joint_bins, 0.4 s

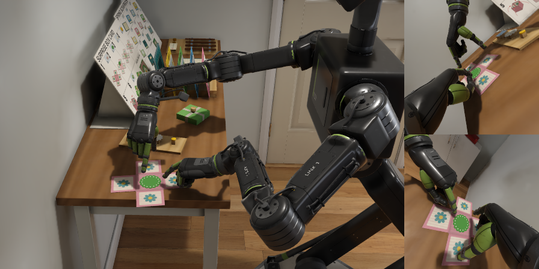R joints 69 17 -65 63 89 -67 -44, 570 -6 862, 1 2 -100, 16 99 2, 70, tips 15 -11 123, 15 105 124, 6 44 74, -10 40 66, -21 39 60. L joints 57 39 -90 122 0 -73 84, 465 64 811, 34 -7 -94, -92 20 -35, 0, tips 33 -78 95, 29 -109 122, 5 -40 64, -10 -38 58, -22 -37 55. Torso joints 375. Base. Camera 419 1108 1626, 0 -85 -52, -100 -1 2

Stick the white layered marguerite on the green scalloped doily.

125 142 132 136 131 124 124 105 128 144 119 128 113 122 128 128 128 128 128 128 128 128 128 128 128 128 128 128 128 128 0 128 128 128 128 128 128 128 128 128 128 128 128 128 128 128 128 128 128 128
